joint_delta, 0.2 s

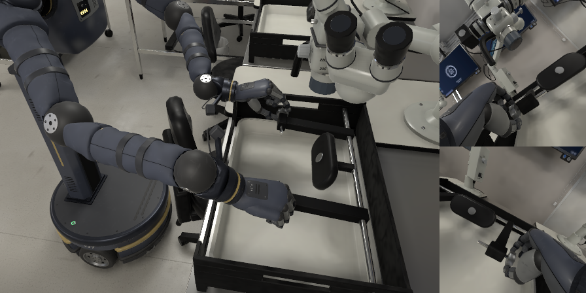R joints 49 40 -15 47 69 -52 -24, 716 -482 124, 25 23 -94, 97 0 26, 17, tips 15 24 124, 15 69 125, 7 43 73, -10 40 65, -21 39 59. L joints 63 -11 -94 50 -24 -65 105, 711 -137 122, 75 -1 -66, -66 0 -75, 16, tips 15 -25 124, 15 -70 125, 6 -43 74, -9 -40 66, -21 -39 60. Torso joints 688. Camera 675 -926 698, -13 73 -67, 99 17 0

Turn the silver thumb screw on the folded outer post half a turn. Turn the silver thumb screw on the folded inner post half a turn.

R433503544558538563462484t502522494i503480494m500500498r500500497l501500498 L512527540540581535441484t502481494i503520494m500500497r500500497l500500498
